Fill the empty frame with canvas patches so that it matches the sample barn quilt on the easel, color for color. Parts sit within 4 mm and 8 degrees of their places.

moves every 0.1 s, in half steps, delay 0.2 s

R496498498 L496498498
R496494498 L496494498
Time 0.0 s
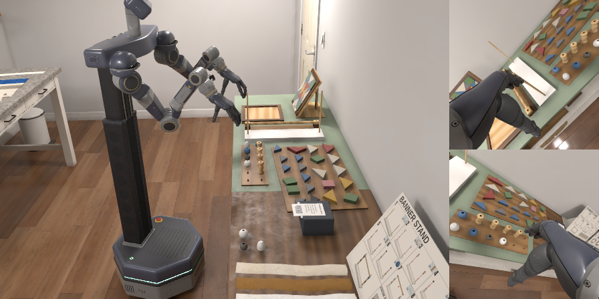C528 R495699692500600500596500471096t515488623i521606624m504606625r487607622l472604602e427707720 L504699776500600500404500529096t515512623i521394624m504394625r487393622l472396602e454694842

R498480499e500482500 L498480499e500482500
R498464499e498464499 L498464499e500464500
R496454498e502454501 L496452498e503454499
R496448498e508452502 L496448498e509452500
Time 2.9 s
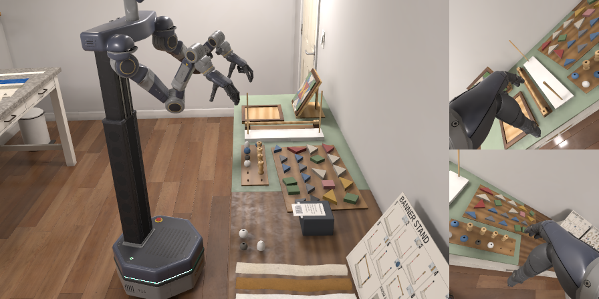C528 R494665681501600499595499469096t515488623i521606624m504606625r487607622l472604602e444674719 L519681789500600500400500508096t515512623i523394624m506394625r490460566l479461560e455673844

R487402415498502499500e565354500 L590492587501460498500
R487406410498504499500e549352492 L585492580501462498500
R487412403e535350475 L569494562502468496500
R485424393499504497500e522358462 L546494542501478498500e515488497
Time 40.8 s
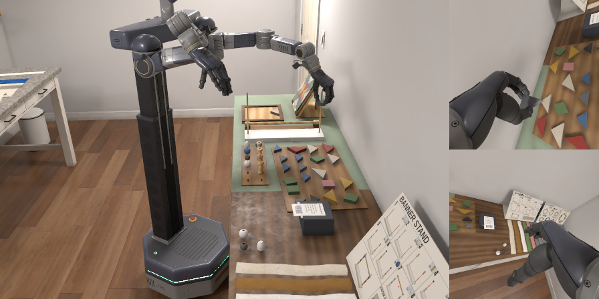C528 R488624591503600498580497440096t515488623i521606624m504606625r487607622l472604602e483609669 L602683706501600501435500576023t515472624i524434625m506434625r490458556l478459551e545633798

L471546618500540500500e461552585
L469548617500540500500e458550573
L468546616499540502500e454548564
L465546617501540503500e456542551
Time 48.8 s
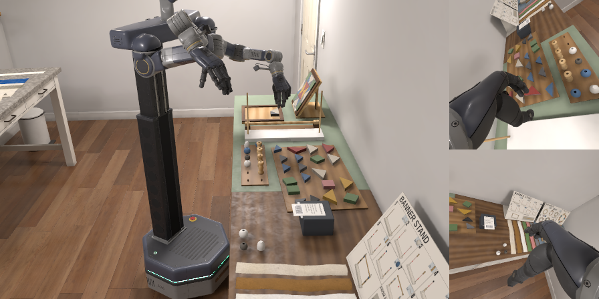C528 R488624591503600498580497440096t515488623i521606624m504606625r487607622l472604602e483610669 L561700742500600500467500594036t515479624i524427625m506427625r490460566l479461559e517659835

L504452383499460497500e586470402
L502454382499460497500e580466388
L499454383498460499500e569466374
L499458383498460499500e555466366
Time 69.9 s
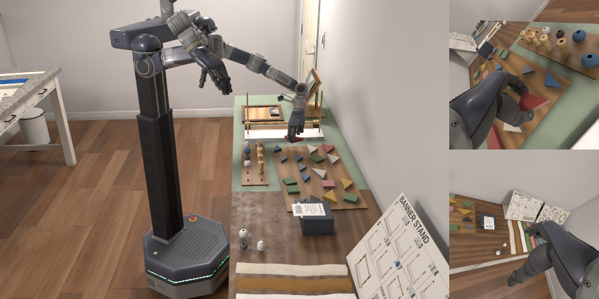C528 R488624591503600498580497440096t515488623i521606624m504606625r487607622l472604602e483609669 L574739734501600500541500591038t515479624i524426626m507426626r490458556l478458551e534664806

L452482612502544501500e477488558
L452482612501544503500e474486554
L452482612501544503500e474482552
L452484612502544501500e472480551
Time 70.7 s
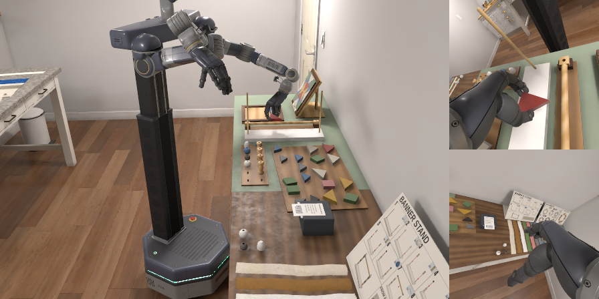C528 R488624591503600498580497440096t515488623i521606624m504606625r487607622l472604602e483610669 L555731785501600500588500547038t515479624i524426626m507426626r490458556l478458551e520656834

L476492551500522500500
L489496521
hold
L498498499502500501500
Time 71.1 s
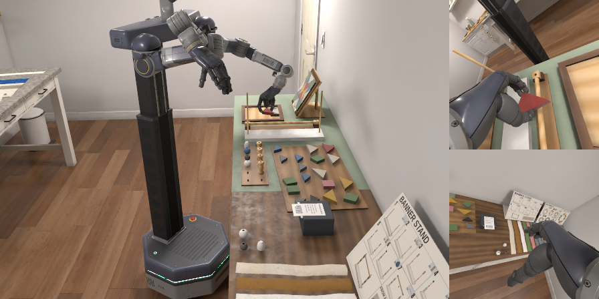C528 R488624592503600498580497440096t515488623i521606624m504606625r487607622l472604602e483610669 L550729797500600499595500532038t515479624i524426626m507426626r490458556l478458551e516653839

L498498499
B498502499
B493508496
B487517491
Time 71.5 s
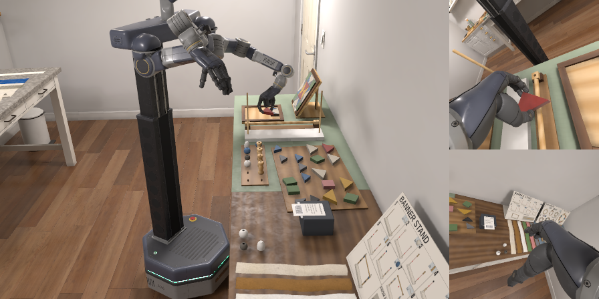C528 R488624591503600498580497440096t515488623i521606624m504606625r487607622l472604602e483610669 L550729797500600500595500532038t515479624i524426626m507426626r490458556l478458551e516653839

B480525485
B474533481
Lt502488498m500506498r500499500 B468540478
B464545475
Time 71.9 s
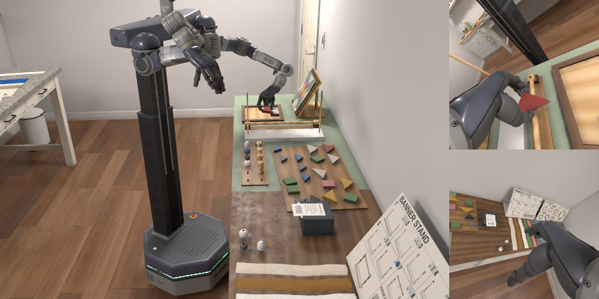C528 R480624601503600498577497436096t515488623i521606624m504606625r487607622l472604602e478609680 L550729804500600500596500528038t515479624i524426626m507426626r490458556l478458551e518653849

B462548473
B461550472
B461550472
B462549472
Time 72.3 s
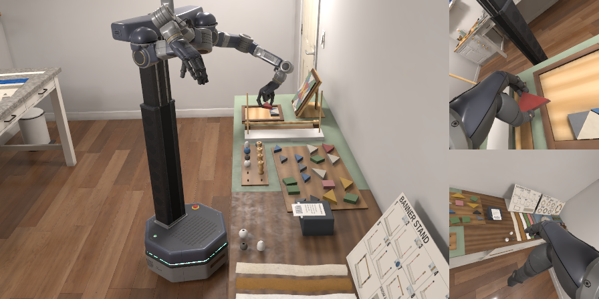C528 R465624626503600498572496430096t515488623i521606624m504606625r487607622l472604602e470609703 L552729822500600500598500520038t516480624i524427626m507427625r490457556l478458551e524653868

B463547473
B466542476
B471536479
B476530483
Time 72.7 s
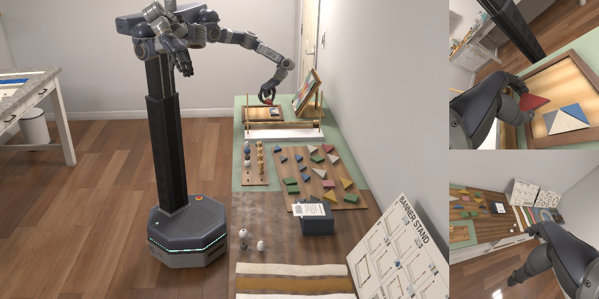C528 R452624650502600497566496425096t515488623i521606624m504606625r487607622l472604602e463610726 L555730838500600500599500512038t516480624i524427626m506427625r490457556l478458551e531653885

B482523487
B489514492
hold
Lt500488498
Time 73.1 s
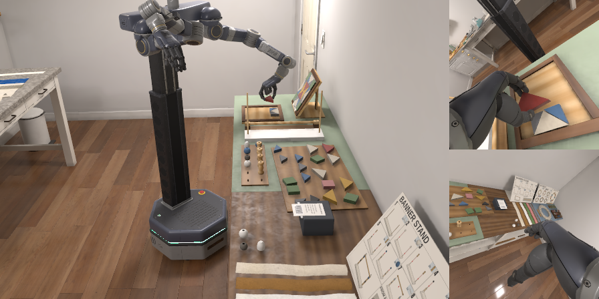C528 R447624662502600497562496422096t515488623i521606624m504606625r487607622l472604602e461610736 L557729845500600500600500508038t516480624i524427626m506427625r490457556l478458551e535653893

hold
hold
hold
hold
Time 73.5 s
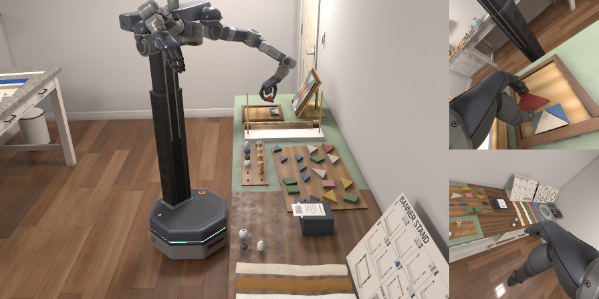C528 R446625660502600498562497422096t515488623i521606624m504606625r487607622l472604602e461610737 L557729844500600500600500507038t515480624i524427626m506427625r490457556l478458551e535653894

hold
hold
hold
hold
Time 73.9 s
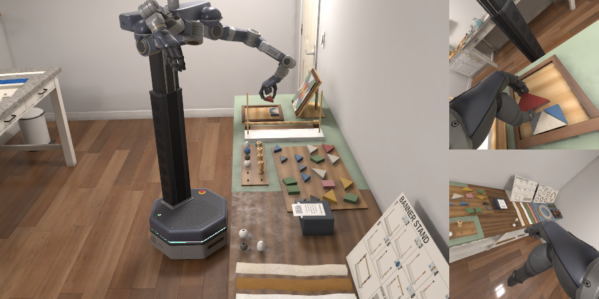C528 R447624662502600497562496422096t515488623i521606624m504606625r487607622l472604602e461609738 L557729846500600500600500507038t515480624i524427626m506427625r490457556l478458551e535653895

R496500500 L478520500501506489500
L462542501501512480500
L469552500500512478500
L484552501500510478500
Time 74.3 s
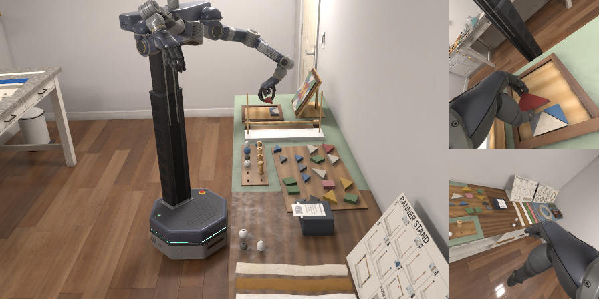C528 R447624661502600497562497422096t515488623i521606624m504606625r487607622l472604602e461610738 L553734845507600500600493503038t515480624i524427626m506427625r490457556l478458551e532654897

L494532499500506487500
L498508499
hold
hold
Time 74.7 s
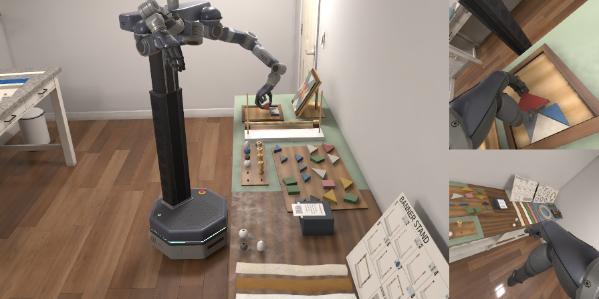C528 R447624662502600497562497422096t515488623i521606624m504606625r487607622l472604602e461610738 L552742845518598500598482498038t515480624i524427626m507427625r490457556l478458551e530657898

L497510505e504498497
L497520510
L498528508
L497532501
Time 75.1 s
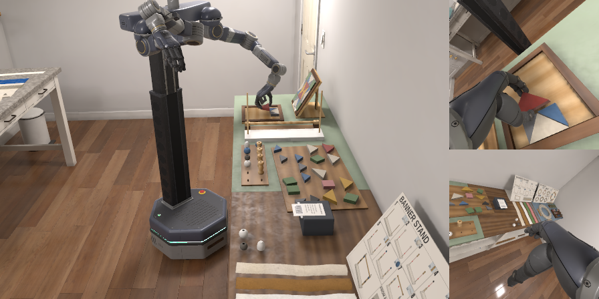C528 R447624662502600497562497422096t515488623i521606624m504606625r487607622l472604602e461610738 L552744846517598500598483498038t515480624i524427626m507427625r490457556l478458551e530657898

L502520496
L505506496
hold
L498498499
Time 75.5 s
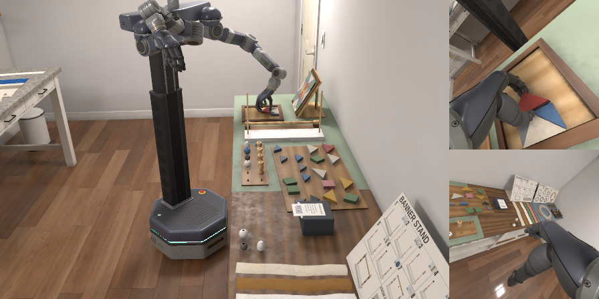C528 R447624662502600497562497422096t515488623i521606624m504606625r487607622l472604602e461610738 L553749846517598500598483498038t515480624i524427626m506427625r490457556l478458551e530660896

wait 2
Lt500491499i499505499m500504499
Lt500497500i500502500m500501500
Lt500501500i500499500m500499500
Lt500502500i500497500m500498500
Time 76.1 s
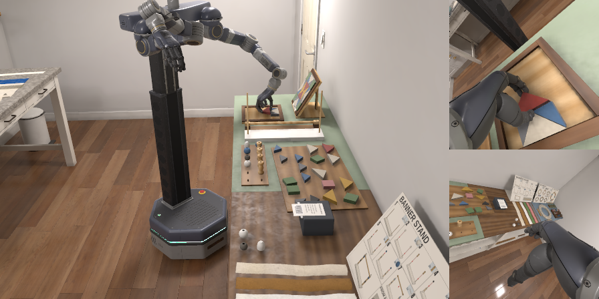C528 R447624662502600497562497422096t515488623i521606624m504606625r487607622l472604602e461610738 L553749846517598500598483498038t515480625i524427626m506427625r490457556l478458551e530660896

Lt500503500i500496500m500497500
hold
Li500499500r500501502l500501501
Lr500502503
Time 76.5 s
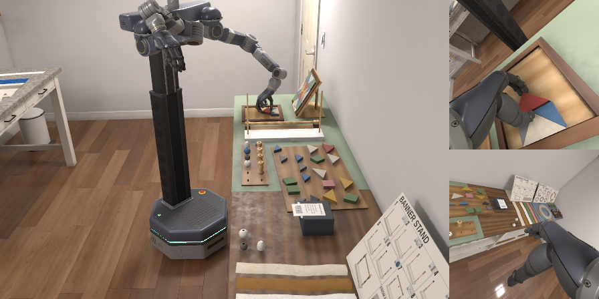C528 R447624662502600497562497422096t515488623i521606624m504606625r487607622l472604602e461610738 L553749846517598500598483498044t515483625i524423626m506424626r490457556l478458551e530660896

Lr500503504l501502505
Lr500501506l500501504
Lr500500504l500501503
Lr500500504l500500502
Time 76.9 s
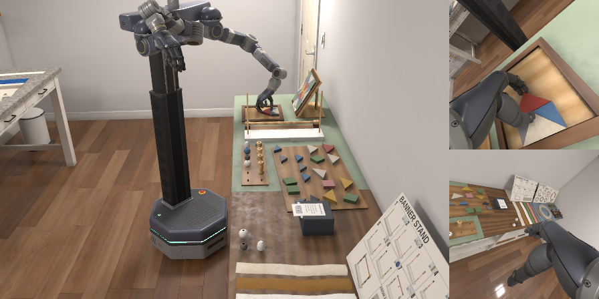C528 R447624662502600497562497422096t515488623i521606624m504606625r487607622l472604602e461610738 L553749846517598500598483498046t515484625i524423626m506423626r490460560l478460554e530660896

hold
Lr500500502l501500502
Lr500500502
Ll501500502
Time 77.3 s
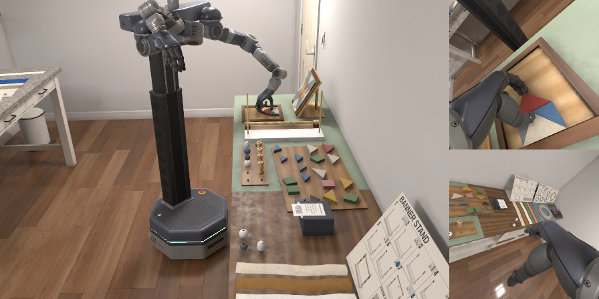C528 R447624662502600497562497422096t515488623i521606624m504606625r487607622l472604602e461610738 L553749846517598500598483498046t515484625i524423626m506423626r490460565l478461558e530660896

L498500499
hold
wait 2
L497478501t500503500i500498500m500497500
L497460501499498502500
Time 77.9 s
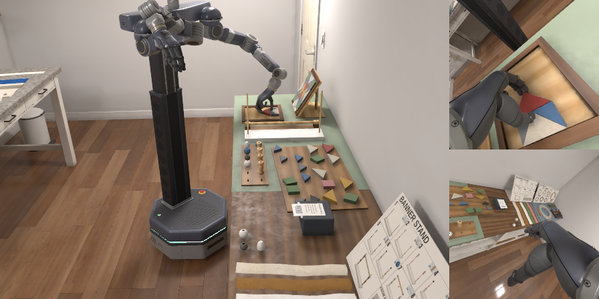C528 R447624662502600497562497422096t515488623i521606624m504606625r487607622l472604602e461610738 L553749845517598500598483498046t515484625i524423626m506423626r490460566l479461559e530660895

L500460500497482510500
L500468500498466517500
L503468499498458521500e500500500
L505466498496452521500e495500504
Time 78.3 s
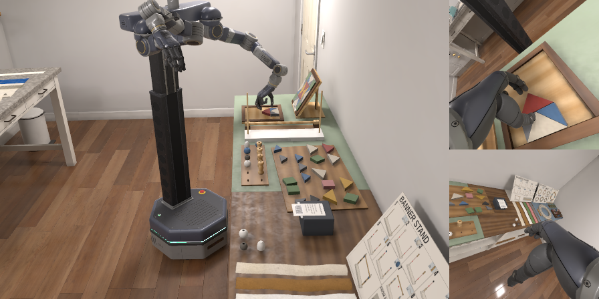C528 R447624662502600497562497422096t515488623i521606624m504606625r487607622l472604602e461610738 L553742845512599500599488508051t515486625i524421626m506420626r490460566l479461559e530659898

L509468496495450513500e486502513
L509470491497450505500e481502519
L514472487500450500500e482502518
L516474486501450498500e480502517
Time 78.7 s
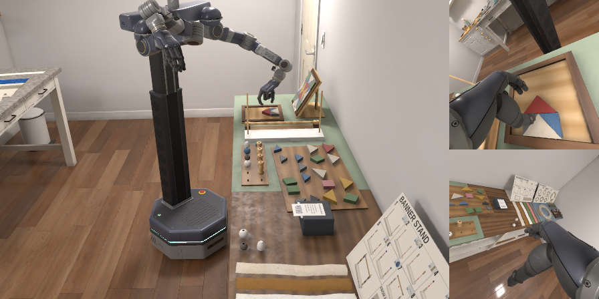C528 R447624662502600497562497422096t515488623i521606624m504606625r487607622l472604602e461610738 L555735844499600499590501543051t515486625i524421626m506420626r490460566l479461559e527659901

L519478485500450500500e481504515
L520480483500452500500e482504513
L520480483498452499500e482504513
L520480483498450499500e479502514
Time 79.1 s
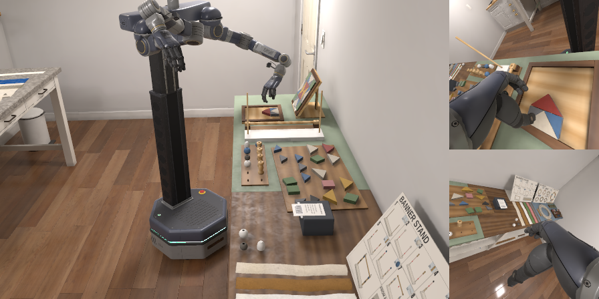C528 R447624662502600497562497422096t515488623i521606624m504606625r487607622l472604602e461610738 L559730841499600500567500574051t515486625i524421626m506420626r490460566l479461559e522659904

L521480481500450500500
L520480483501450498500
L520482483501450498500
L521482481500452500500e487498512
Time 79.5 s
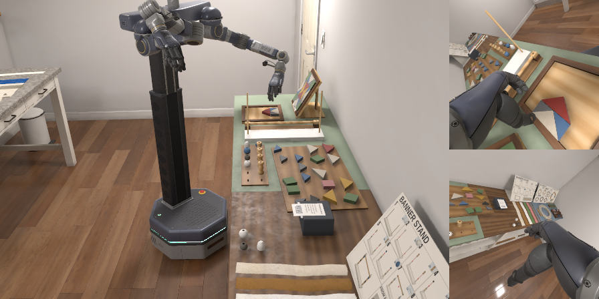C528 R447624662502600497562497422096t515488623i521606624m504606625r487607622l472604602e461609738 L564726837499600500534500594051t515486625i524421626m506420626r490460566l479461559e518660908

L523482482498450499500e493492510
L523482482498450499500
L520482483500450500500
L520482483500452500500
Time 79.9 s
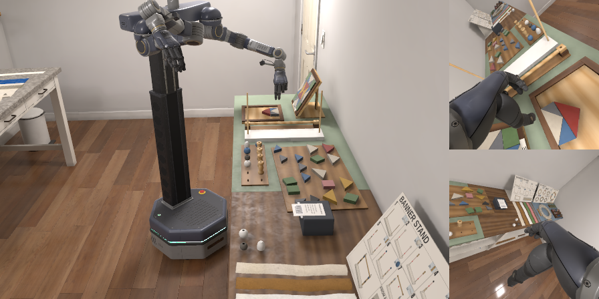C528 R447624662502600497562497422096t515488623i521606624m504606625r487607622l472604602e461610738 L570722833500600500496500600051t515486625i524421626m506420626r490460566l479461559e515658910

L516484486500460500500
L510488489500470500500e508484502
L504494493499484497500
hold
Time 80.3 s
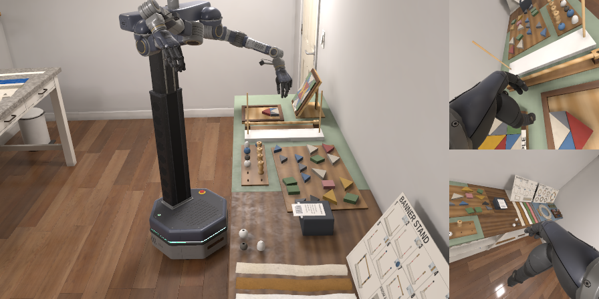C528 R447624662502600497562497422096t515488623i521606624m504606625r487607622l472604602e461610738 L574719829499600500464500593051t515486625i524421626m506420626r490460566l479461559e515655911

L497498501500500500500
hold
hold
B502498500
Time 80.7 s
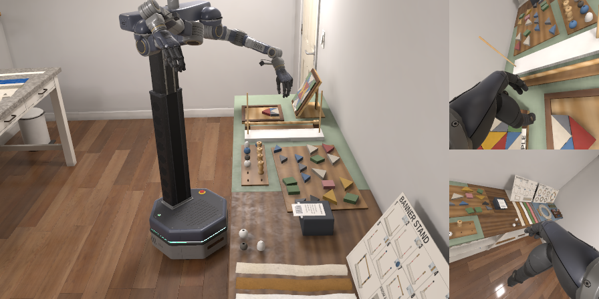C528 R447624662502600497562497422096t515488623i521606624m504606625r487607622l472604602e461610738 L575718829500600499460501591051t515486625i524421626m506420626r490460566l479461559e515655911

B506494500
B512489500
B516484500
B520479500
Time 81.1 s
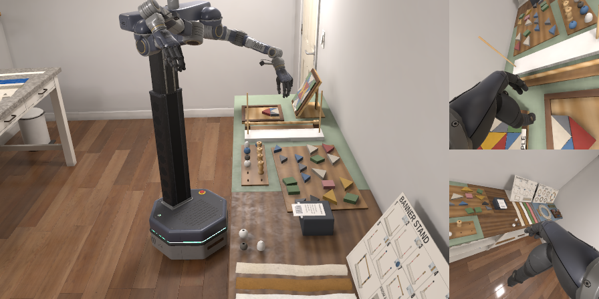C528 R447623661502600497562496422096t515488623i521606624m504606625r487607622l472604602e461610736 L575718828500600499460501591051t515486625i524421626m506420626r490460566l479461559e515655910

B525475500
B529472500
B532469500
B535465500
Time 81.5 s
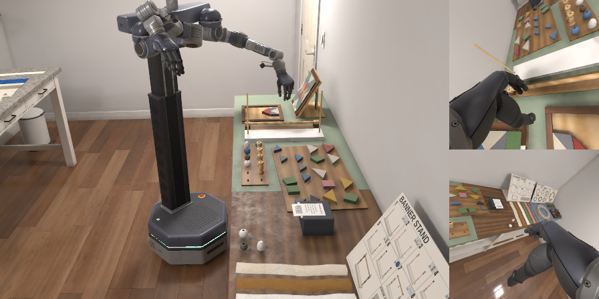C528 R446624645502600497562497422096t515488623i521606624m504606625r487607622l472604602e460610719 L574718812500600499460501592051t515486625i524421626m506420626r490460566l479461559e515655892

B539462500
B542459500
B544456500
B546454500
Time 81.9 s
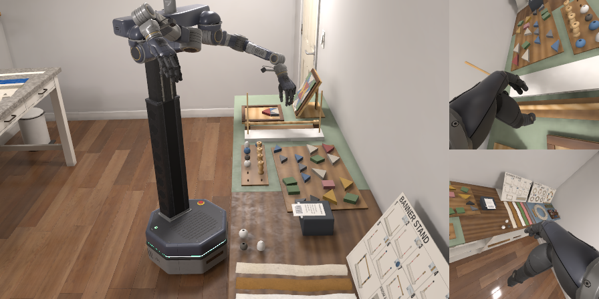C528 R446624623502600497562496422096t515488623i521606624m504606625r487607622l472604602e460610695 L574718790500600499460501591051t515486625i524421626m506420626r490460566l479461559e515655868

B548453500
B549451500
B550450500
B550450500
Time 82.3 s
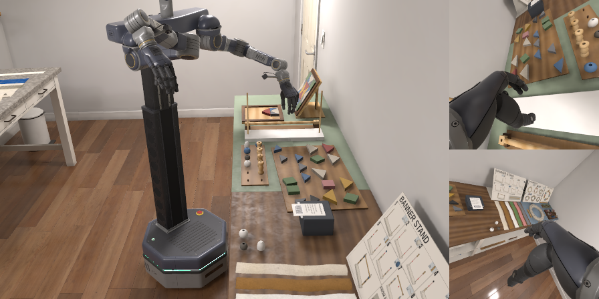C528 R445624593502600497562497422096t515488623i521606624m504606625r487607622l472604602e460610665 L574718760500600499460500592051t515486625i524421626m506420626r490460566l479461559e514655838

B550451500
L497498501 B550451500
B549451500
B548452500
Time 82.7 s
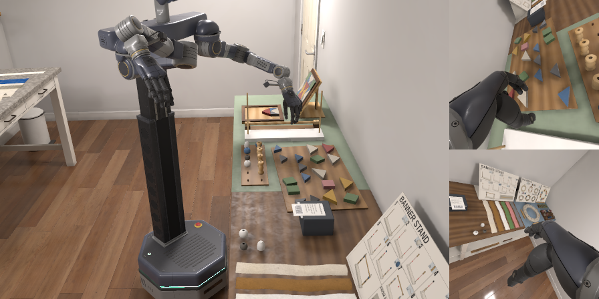C528 R445624561502600497562497422096t515488623i521606624m504606625r487607622l472604602e459610633 L573718728500600499460500592051t515486625i524421626m506420626r490460566l479461559e514655807

B546454500
B544457500
B542459500
B539462500
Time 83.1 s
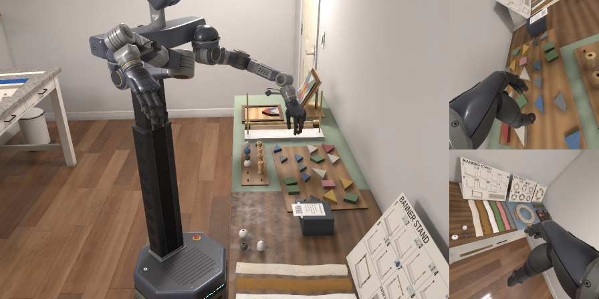C528 R444624534502600497562497422096t515488623i521606624m504606625r487607622l472604602e459609611 L573718702500600500460500592051t515486625i524421626m506420626r490460566l479461559e513655784

B535465500
B532468500
B529471500
B525476500
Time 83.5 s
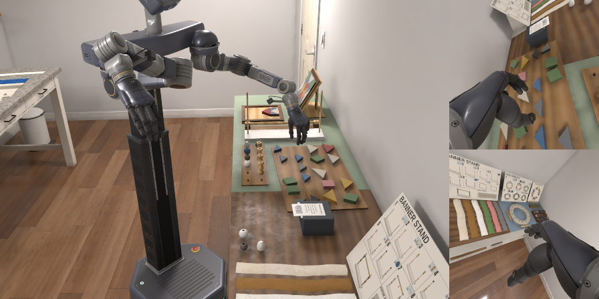C528 R444624507502600498562497422096t515488623i521606624m504606625r487607622l472604602e458609581 L572718674500600500460500592051t515486625i524421626m506420626r490460566l479461559e513655755

B520480500
B515484500
B511489500
B507494500
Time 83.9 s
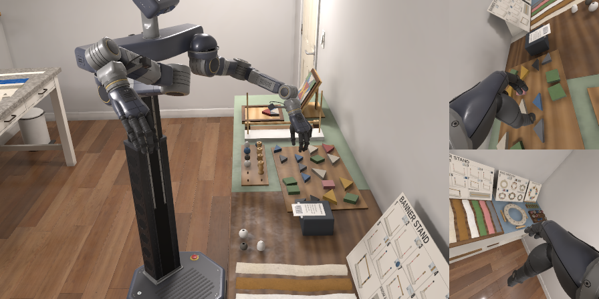C528 R444624492502600498562497422096t515488623i521606624m504606625r487607622l472604602e458609568 L572718659500600500460500592051t515486625i524421626m506420626r490460566l479461559e512655742

hold
hold
hold
hold
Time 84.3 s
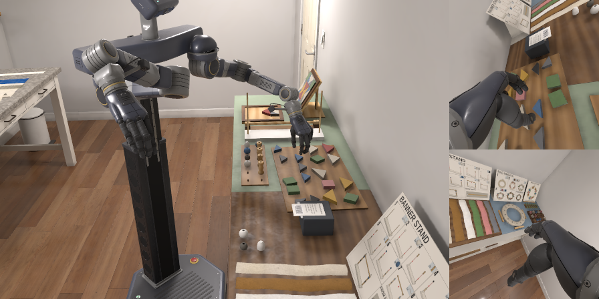C528 R444624489502600497562497422096t515488623i521606624m504606625r487607622l472604602e458609565 L572718656500600500460500592051t515486625i524421626m506420626r490460566l479461559e512655739

hold
hold
hold
hold
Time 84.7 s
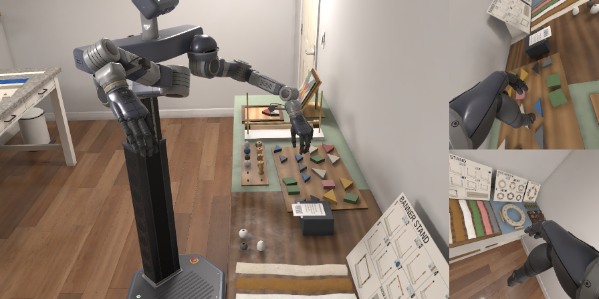C528 R444624490502600497562497422096t515488623i521606624m504606625r487607622l472604602e458610566 L572718657500600499460501592051t515486625i524421626m506420626r490460566l479461559e513655739

hold
L519506494500488500500
L544512484500472500500
L565518479500460500500
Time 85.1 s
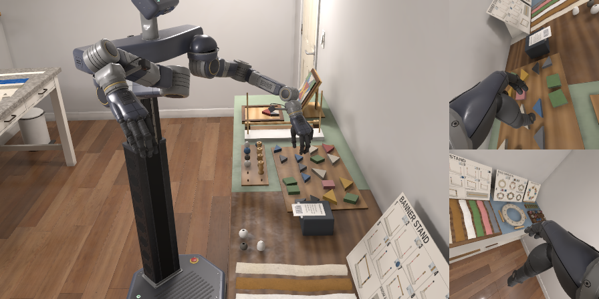C528 R444624490502600497562497422096t515488623i521606624m504606625r487607622l472604602e458610566 L573719657500600499458500591051t515486625i524421626m506420626r490460566l479461559e514656738

L579524477501454498500
L585524478501452498500
L584524480501450498500e551510445
L583524482501448498500e550512438
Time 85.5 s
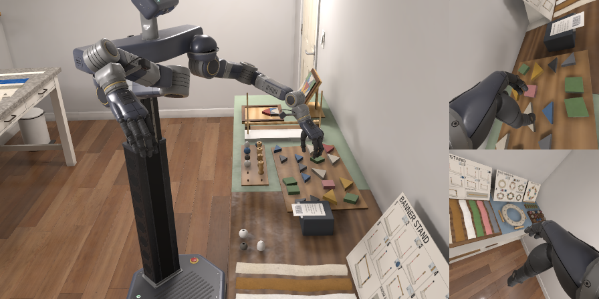C528 R444624489502600497562497422096t515488623i521606624m504606625r487607622l472604602e458610565 L588724652500600500433500574051t515486625i524421626m506420626r490460566l479461559e523658729

L584522480499448497500e546518427
L583524475499450497500e547516416
L580526471501450498500
L568536468501448498500
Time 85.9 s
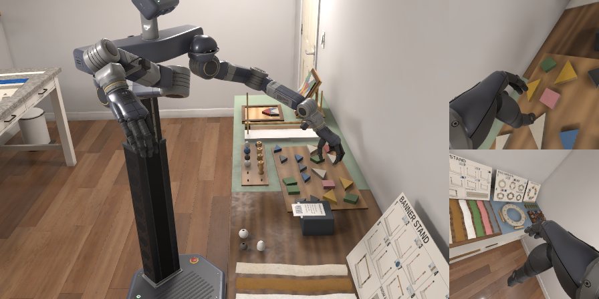C528 R444624490502600497562497422096t515488623i521606624m504606625r487607622l472604602e458609566 L608729647500600499410500543051t515486625i524421626m506420626r490460566l479461559e534661714

L553548467501450498500
R496500500 L527554478501462498500
L505550494501474498500
L498530504
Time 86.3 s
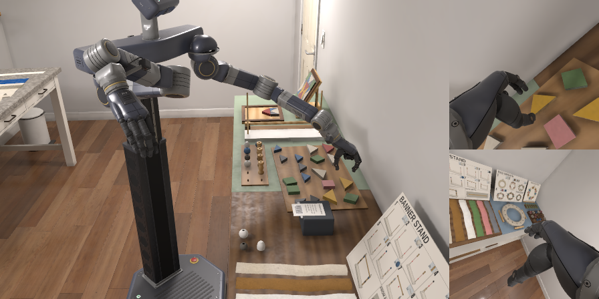C528 R444624489502600497562497422096t515488623i521606624m504606625r487607622l472604602e458610566 L621737640499600500401499511051t515486625i524421626m506420626r490460566l479461559e540663696

L496508503501496498500
hold
hold
L497512501
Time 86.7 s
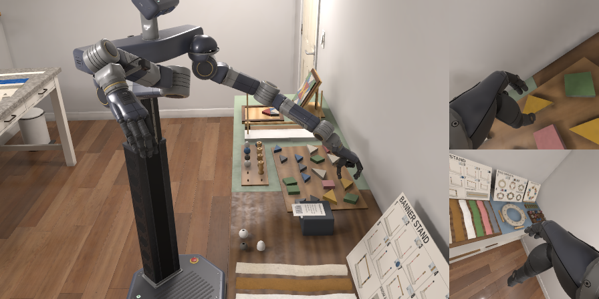C528 R444624490502600497562497422096t515488623i521606624m504606625r487607622l472604602e458609566 L622744639500600500400500499051t515486625i524421626m506420626r490460566l479461559e539666689

L499526502
L497526501
L497518501
L497512501
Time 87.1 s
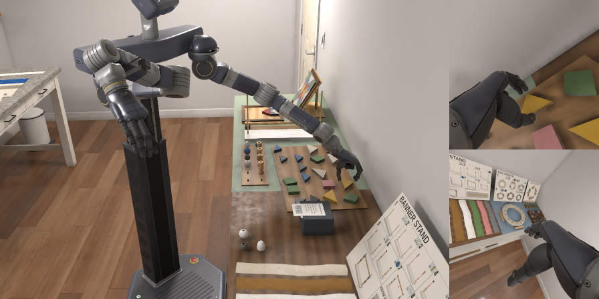C528 R444624489502600497562497422096t515488623i521606624m504606625r487607622l472604602e458610566 L622748640500600500400500499051t515486625i524421626m506420626r490460566l479461559e539668686

L496506500
hold
L497498501
hold
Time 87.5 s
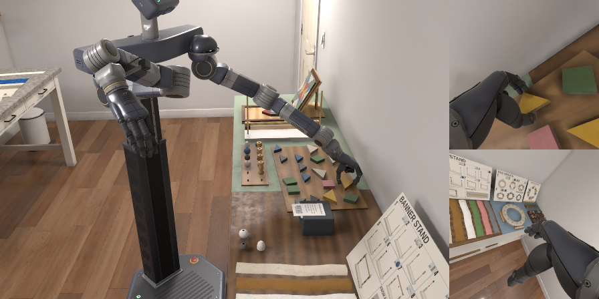C528 R444624489502600497562497422096t515488623i521606624m504606625r487607622l472604602e458610566 L622751639500600500400500499051t515486625i524421626m506420626r490460566l479461559e539669685

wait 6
Lt500494500i500505500m500505500
hold
Li500506500m500506500
Lt500495500i500506500m500506500
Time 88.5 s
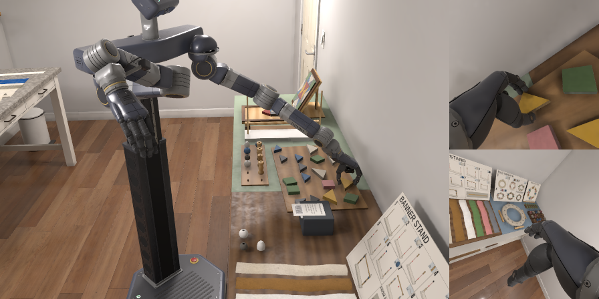C528 R444624489502600497562497422096t515488623i521606624m504606625r487607622l472604602e458610566 L622751639500600500400500499043t515483625i524424626m506424626r490460566l479461559e539669685

Lt500500499i500506500m500506500
Lt500496499i499502499m500501499
Lt501491498i499502499m500502498r500500498l500500499
Lt501485498i499503499m500503499r500500497l500500497
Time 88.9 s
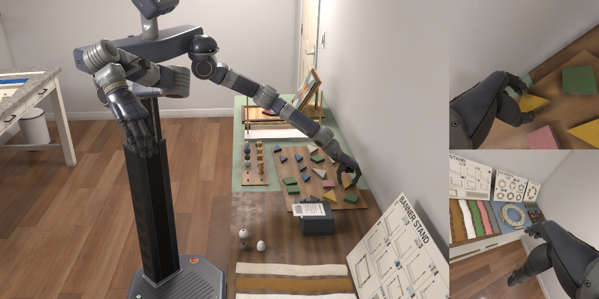C528 R444624489502600497562497422096t515488623i521606624m504606625r487607622l472604602e458610566 L622751639500600500400500499040t515483624i524429626m506428626r490460566l479461559e539669685

Lt501487498i499505499m500504499
Li499507499m500506499r500500497l501500497
Lr500500497
Ll501499498
